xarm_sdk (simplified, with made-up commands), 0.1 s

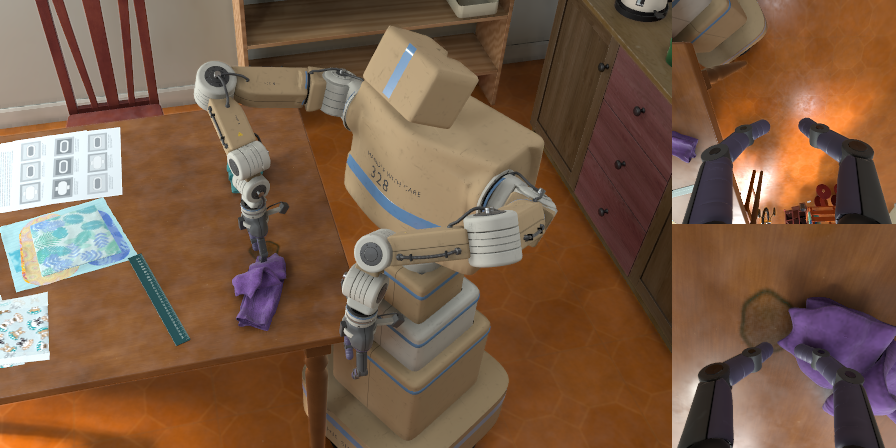R 322 -261 796, -2 0 -100, 34 94 -1, 22, tips 0 -20 146, 0 19 146. L 449 205 936, 8 -3 -100, 49 87 1, 30, tips 0 24 146, 0 -23 147. Base. Camera 1100 829 2265, -48 -50 -72, -73 69 1
right.set_servo_cartesian([322.1, -260.7, 796.3, -179.5, -0.8, 160.3])
right.set_gripper_position(148)
right.move_thumb(0.0, -19.9, 145.8)
right.move_index(0.0, 18.8, 145.9)
left.set_servo_cartesian([448.9, 204.7, 936.4, 179.2, 4.5, 150.7])
left.set_gripper_position(204)
left.move_thumb(0.0, 23.9, 146.1)
left.move_index(0.0, -22.9, 146.7)
base.move(0.0, 0.0, 0.0)

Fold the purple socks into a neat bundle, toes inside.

right.set_servo_cartesian([322.5, -260.4, 785.8, -179.7, -0.7, 160.3])
right.set_gripper_position(152)
right.move_thumb(0.0, -19.9, 145.9)
right.move_index(0.0, 19.5, 146.0)
left.set_servo_cartesian([449.0, 204.7, 936.3, 179.2, 4.5, 150.8])
left.set_gripper_position(205)
left.move_thumb(0.0, 24.0, 146.0)
left.move_index(0.0, -23.9, 147.0)
